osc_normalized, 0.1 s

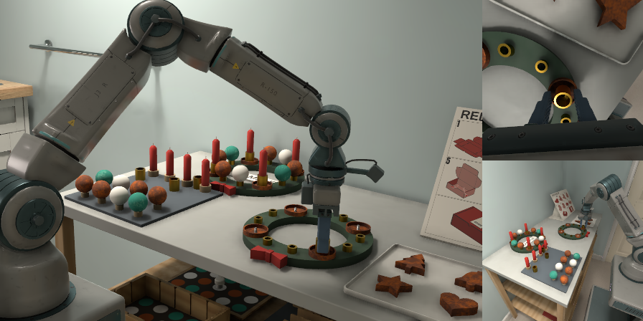R 467 -348 45, 1 -1 -100, -88 -47 0, 35. Base. Camera -449 -787 491, 79 55 -28, 58 -82 3

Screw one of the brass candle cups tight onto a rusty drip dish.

[0.002, -0.002, 0.004, 0.002, -0.003, 0.311, 0.36, 0.000, 0.000, 0.000]
